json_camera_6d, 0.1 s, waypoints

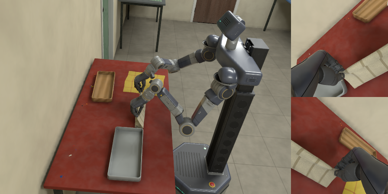R -35 -45 1764, 2 80 60, -100 -2 6, 0, tips 14 39 125, 20 51 126, 4 50 126, -12 47 122, -28 49 109. L -48 96 1575, 2 81 59, 100 1 -6, 0, tips 15 -40 125, 22 -51 126, 5 -49 125, -13 -47 122, -28 -49 109. Base. Camera 1135, 8 -80 -60
{"right": {"position": [-0.035, -0.045, 1.764], "rotation": [-0.055, 0.596, -0.801, -0.998, -0.015, 0.057], "gripper": 0.000, "thumb": [0.014, 0.039, 0.125], "index": [0.020, 0.051, 0.126], "middle": [0.004, 0.050, 0.126], "ring": [-0.012, 0.047, 0.122], "little": [-0.028, 0.049, 0.109]}, "left": {"position": [-0.048, 0.096, 1.575], "rotation": [0.056, -0.592, 0.804, 0.998, 0.014, -0.060], "gripper": 0.000, "thumb": [0.015, -0.040, 0.125], "index": [0.022, -0.051, 0.126], "middle": [0.005, -0.049, 0.125], "ring": [-0.013, -0.047, 0.122], "little": [-0.028, -0.049, 0.109]}, "base": [0.000, 0.000, 0.000]}

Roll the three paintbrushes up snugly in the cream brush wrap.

{"right": {"position": [-0.095, -0.026, 1.782], "rotation": [-0.054, 0.596, -0.801, -0.994, 0.044, 0.101], "gripper": 0.000, "thumb": [0.018, 0.069, 0.113], "index": [0.019, 0.034, 0.119], "middle": [0.005, 0.041, 0.121], "ring": [-0.012, 0.047, 0.122], "little": [-0.028, 0.049, 0.109]}, "left": {"position": [-0.108, 0.114, 1.592], "rotation": [0.054, -0.596, 0.801, 0.994, -0.042, -0.098], "gripper": 0.001, "thumb": [0.018, -0.067, 0.112], "index": [0.020, -0.033, 0.118], "middle": [0.005, -0.042, 0.122], "ring": [-0.013, -0.047, 0.122], "little": [-0.028, -0.049, 0.109]}, "base": [0.000, 0.000, 0.000]}
